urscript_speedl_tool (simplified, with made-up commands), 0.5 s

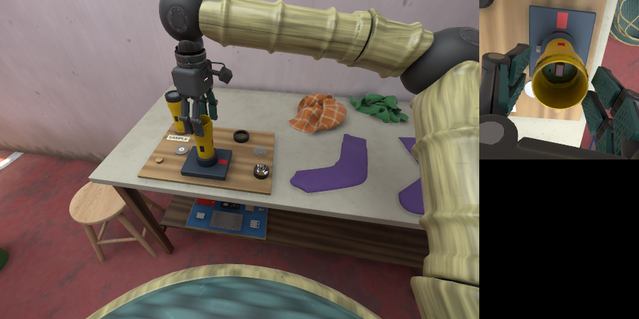R -102 302 437, 0 100 0, -35 0 -94, 68. Camera 486, 0 72 70, 100 0 0

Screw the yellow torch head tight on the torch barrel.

speedl(in_tool([-0.001, 0.002, 0.000, 0.00, 0.00, 0.13]), a=5)
rq_move(133)
